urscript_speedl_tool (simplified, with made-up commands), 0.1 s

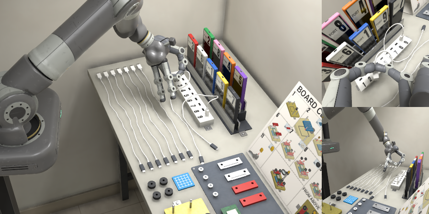R 85 1137 1451, 70 71 -6, -38 30 -88, 0, tips 0 -12 158, 30 124 157, 0 7 161, -30 124 158. Base. Camera 1251, 0 67 74, 100 -1 0

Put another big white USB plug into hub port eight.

speedl(in_tool([0.137, 0.072, 0.074, 0.32, 0.47, -0.49]), a=5)
rq_move(255)
set_thumb([0.000, 0.000, 0.000])
set_index([0.000, 0.000, 0.000])
set_middle([0.000, 0.000, 0.000])
set_ring([0.000, 0.000, 0.000])
set_base([0.000, 0.000, 0.00])
